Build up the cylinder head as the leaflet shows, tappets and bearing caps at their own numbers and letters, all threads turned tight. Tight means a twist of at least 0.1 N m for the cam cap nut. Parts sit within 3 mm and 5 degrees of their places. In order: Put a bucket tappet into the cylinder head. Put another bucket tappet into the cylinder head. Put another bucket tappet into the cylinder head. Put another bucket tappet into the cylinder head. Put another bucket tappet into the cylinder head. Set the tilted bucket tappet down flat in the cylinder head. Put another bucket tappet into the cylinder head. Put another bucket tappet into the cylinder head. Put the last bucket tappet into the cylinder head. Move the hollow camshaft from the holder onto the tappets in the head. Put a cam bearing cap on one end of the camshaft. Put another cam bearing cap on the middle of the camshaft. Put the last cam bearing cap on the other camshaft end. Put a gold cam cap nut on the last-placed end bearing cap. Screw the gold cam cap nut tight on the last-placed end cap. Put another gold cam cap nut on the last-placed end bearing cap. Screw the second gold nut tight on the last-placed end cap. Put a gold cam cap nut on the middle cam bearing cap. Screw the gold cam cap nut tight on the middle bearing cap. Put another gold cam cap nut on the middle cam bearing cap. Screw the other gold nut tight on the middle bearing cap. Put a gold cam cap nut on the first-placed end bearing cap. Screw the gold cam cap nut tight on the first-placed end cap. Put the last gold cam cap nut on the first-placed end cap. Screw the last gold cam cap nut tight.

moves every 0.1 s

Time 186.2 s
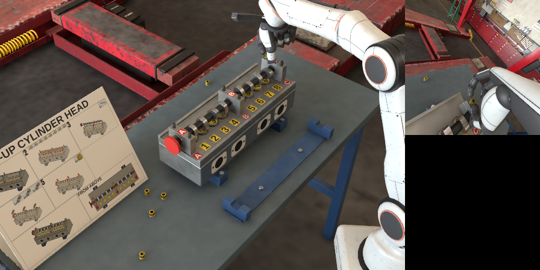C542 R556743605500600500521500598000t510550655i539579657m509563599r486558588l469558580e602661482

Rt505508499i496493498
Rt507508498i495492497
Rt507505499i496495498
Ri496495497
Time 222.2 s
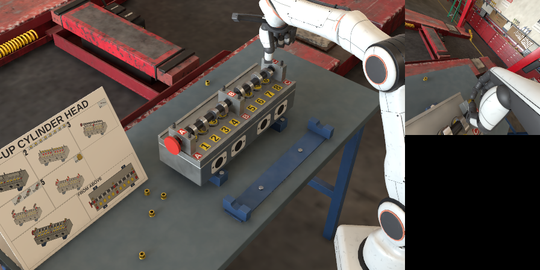C542 R557743605499600500521500598000t522550655i527579658m509563599r486558588l469558580e602661482

Rt503499500i499501500
Rt502495500i499504500
Rt501494500i499505500
Rt498496500i502504500
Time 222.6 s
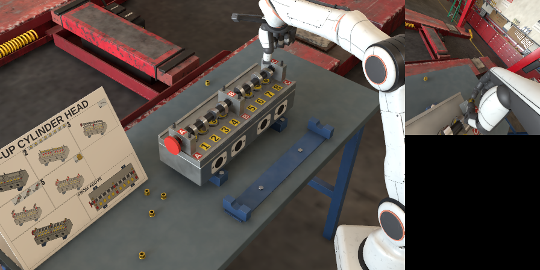C542 R556744605500600500521500598006t525546655i525583658m509563599r486558588l469558580e602661482

Rt491500500i507500500
Rt487504500i511496499
Rt488507500i510494499
Rt494507499i505494499
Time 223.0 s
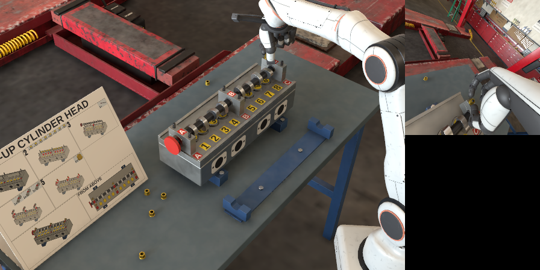C542 R556744605500600500521500598002t512549655i537580657m509563599r486558588l469558580e602661482

Rt501507499i499493499
Rt506508499i495492498
Rt507507498i495493497
R500499499t507504499i497496498
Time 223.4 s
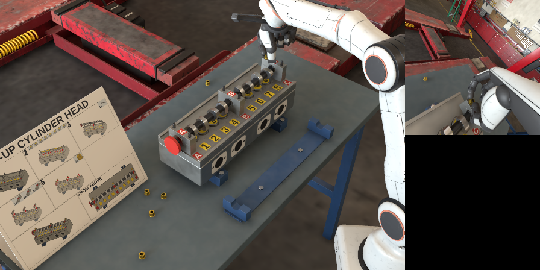C542 R556744605500600500521500598000t512555655i535574657m509563599r486558588l469558580e602661482

Ri497496497
Rt508503498i496497497
Rt510503498i496497497
Rt511503498i495496497
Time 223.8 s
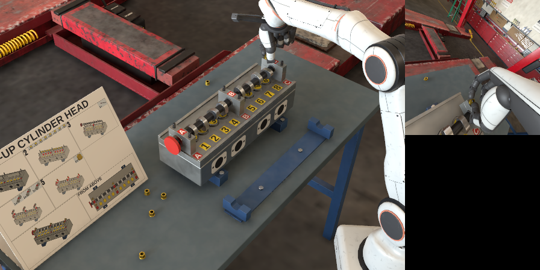C542 R556744605499600500520500598000t514553655i533577657m509563599r486558588l469558580e602661482

Rt511504498i495496497
Rt508505497i496495496
Rt506505497
hold
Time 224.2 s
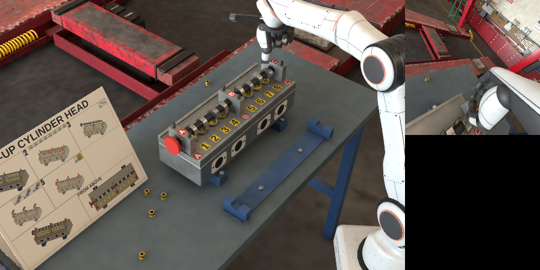C542 R555744606500600500520500598000t524552654i527578657m509563599r486558588l469558580e602662482

Rt501502499i500497498
Rt500496500i499503499
Rt500493500i498506500
hold
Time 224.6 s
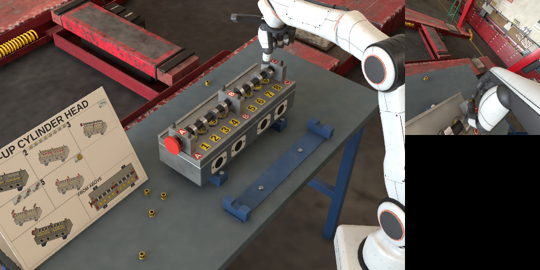C542 R557744605500600500521500598005t525546654i526583657m509563599r486558588l469558580e602662482

Rt499497501
Ri500501500
Rt499500500i501500500
Ri500501500
Rt500501500i499502500m500500503r500499502l500499501
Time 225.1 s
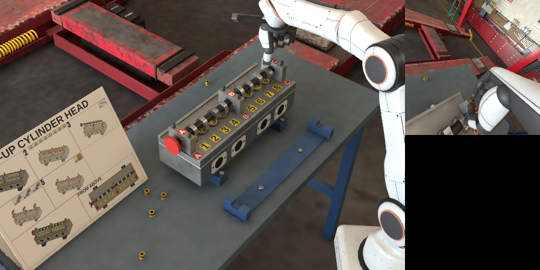C542 R556744605500600500521500598008t524545655i526585657m509563599r486558589l469558580e602661482

Rt500502500m500498506r500498504l500500502
Rm500499505r500499504l500500502
R500498499500501500500t500502500i500499500l501498504
R499495498500504500500t500502500i500499499m500501502r499501502l501498503
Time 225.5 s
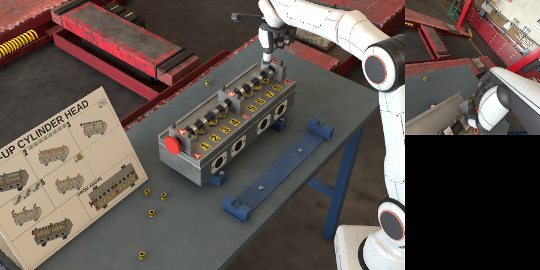C542 R556743605500600500522500598006t525547655i525586657m509561604r486557593l470556584e602661482

R499494498500509500500
R500496498500513500500
R500499499500515500500
R500500499500516499500
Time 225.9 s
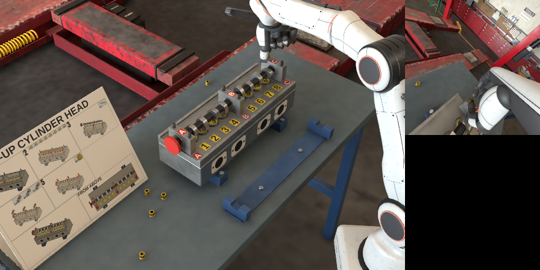C542 R556742605499600500541500591005t525548655i525586656m509562606r486557594l470556585e600663484

R500500499500516499500
R500499498500516499500
R500500498500515500500
R500501499500512500500
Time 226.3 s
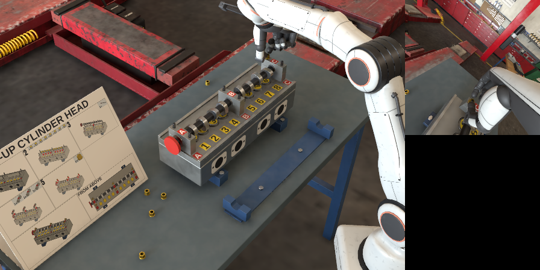C542 R556743605499600501561500580005t525548655i525586656m509562606r486557594l470556585e595666487

R500502499500508500500
hold
hold
R501498499
hold
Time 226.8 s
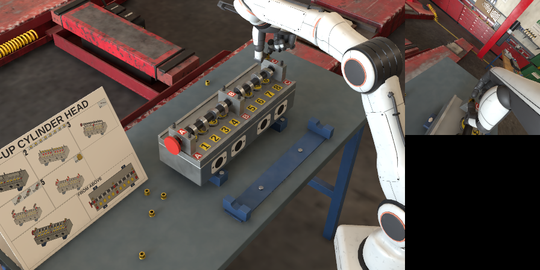C542 R556743605499600500564500577005t525548655i525586656m509562606r486557594l470555585e594668489

hold
hold
R501500498
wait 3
Rt500504500i501495500
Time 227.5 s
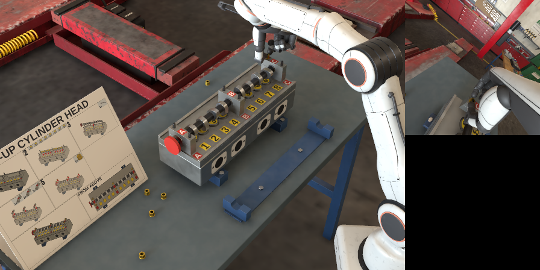C542 R556743605499600500564500577005t525548655i525586656m509562606r486557594l470555585e594668489

hold
Rt500504500i501495500
Rt500500499i500498499m499500500
Rt501505497i501494497m500500496r500500497l500500497
Rt501511494i502490494m500499495r500500496l501500496
